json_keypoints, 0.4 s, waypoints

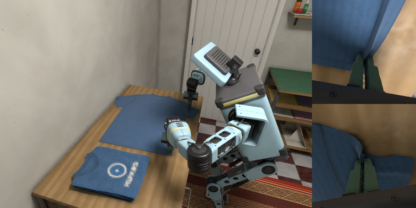R 365 -278 14, 0 -1 -100, -100 -1 0, 4. L 421 258 14, 1 0 -100, -100 -1 -1, 5. Base. Camera 313 1158 899, 19 -83 -53, -97 -24 3
{"right": {"points": [365.0, -276.7, 134.4, 377.1, -277.6, 14.4, 353.2, -277.9, 14.4]}, "left": {"points": [420.4, 258.4, 134.2, 408.7, 258.2, 14.1, 433.8, 258.5, 14.3]}, "base": [0.0, 0.0, 0.000]}

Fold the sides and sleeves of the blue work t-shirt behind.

{"right": {"points": [362.6, -277.2, 135.9, 375.4, -277.9, 15.9, 349.4, -278.2, 15.9]}, "left": {"points": [418.0, 258.3, 135.2, 405.4, 258.3, 15.1, 432.1, 258.5, 15.3]}, "base": [0.1, -0.2, 0.000]}
